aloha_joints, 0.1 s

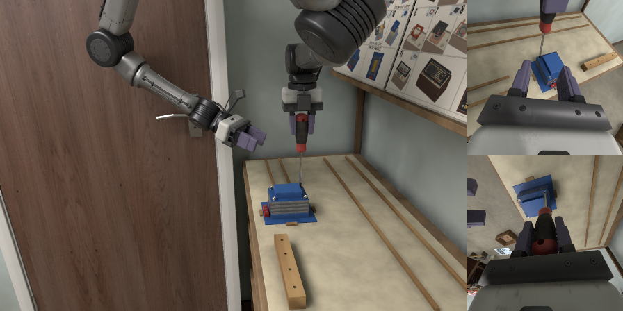R joints 45 -6 -95 73 47 -79 6, 347 149 231, -1 0 -100, 98 -19 0, 33. L joints -35 25 -14 97 -43 19 49, 242 215 186, 75 -55 -36, -59 -81 0, 45. Torso joints 691. Base. Camera 70 -701 489, 11 93 -34, 99 -14 -5
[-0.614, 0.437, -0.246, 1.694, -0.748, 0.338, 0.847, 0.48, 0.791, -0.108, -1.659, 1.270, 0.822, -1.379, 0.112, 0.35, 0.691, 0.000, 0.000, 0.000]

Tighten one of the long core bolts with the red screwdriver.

[-0.615, 0.437, -0.246, 1.695, -0.748, 0.337, 0.847, 0.48, 0.739, -0.098, -1.592, 1.278, 0.759, -1.407, 0.379, 0.00, 0.691, 0.000, 0.000, 0.000]
